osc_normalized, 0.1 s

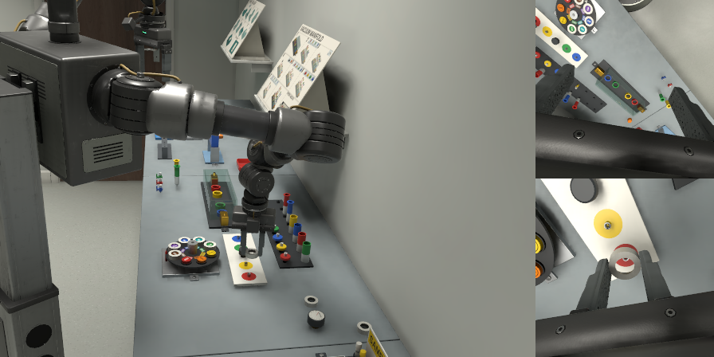R 388 -295 84, 1 0 -100, 67 -74 1, 34. L 313 52 504, 0 0 -100, 0 100 0, 110. Base. Camera -480 -1149 808, 67 63 -39, 70 -71 7

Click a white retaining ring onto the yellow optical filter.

[-0.065, 0.132, -0.005, 0.000, -0.009, -0.062, 1.00, 0.000, 0.000, 0.000, 0.000, 0.000, 0.000, -1.00, 0.000, 0.000, 0.000]
